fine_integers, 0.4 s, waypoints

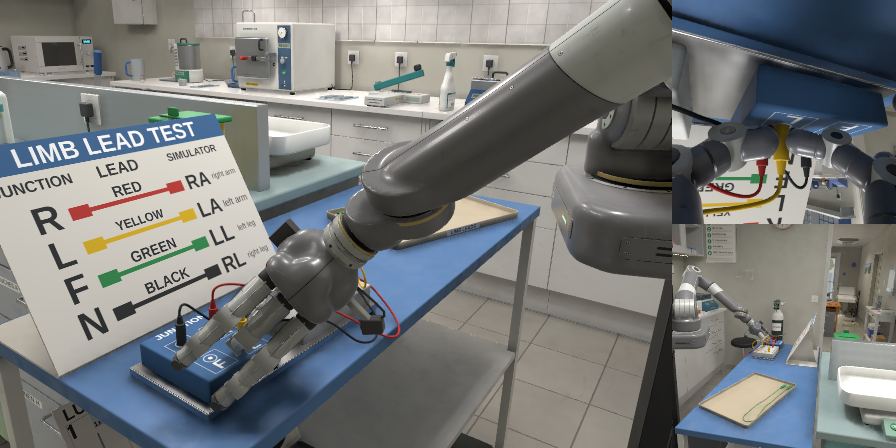R 548 297 54, 69 0 -72, 4 100 3, 5, tips 0 -16 158, 30 95 176, 0 12 160, -30 95 176. Base. Camera 299 857 409, 22 -92 -33, -97 -24 1
54790,29716,5404,613,23778,213,459,0,-1624,15783,3034,9508,17593,0,1166,16014,-3034,9500,17607,0,0,0

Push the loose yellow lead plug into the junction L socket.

54790,29716,5604,598,23936,257,2454,0,-2597,15963,3034,12075,16050,0,2377,16016,-3034,12177,15955,19,0,9
